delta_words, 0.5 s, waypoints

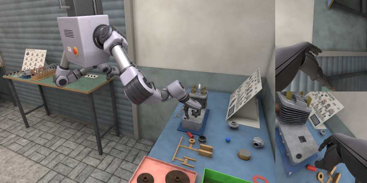R 288 586 885, 1 100 -1, 100 -1 8, 20, tips 15 22 124, 23 70 125, 5 43 75, -11 40 66, -27 38 60. L -237 537 1493, -24 74 63, -90 8 -44, 96, tips 15 12 123, 26 -105 124, 5 -106 125, -16 -106 122, -40 -102 103. Base. Camera 707, -2 42 91, 100 6 0

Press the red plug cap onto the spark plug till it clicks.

R left 12 down 73 near 26 tipaway 1 cw 2 tipright 1 open 1t500500500i500500500m500500499r500500500l500499499 L right 0 tipaway 0 B500500500
